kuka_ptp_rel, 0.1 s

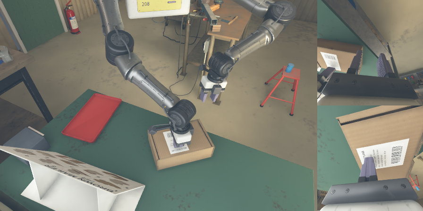R joints 69 0 -98 39 83 -69 -52, 633 -30 938, 0 0 -100, -100 -7 0, 0. L joints 71 41 -101 107 71 -65 71, 451 150 990, 1 -14 -99, -1 99 -14, 40. Torso joints 517. Base. Camera 1081 -188 1605, -71 13 -70, 18 98 -1

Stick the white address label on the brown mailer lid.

R: PTP_REL {A1 -0.51, A2 -1.07, A3 0.28, A4 -2.40, A5 0.06, A6 0.36, A7 -1.33}
L: PTP_REL {A1 0.07, A2 0.03, A3 0.03, A4 -0.12, A5 0.08, A6 -0.01, A7 -0.17}
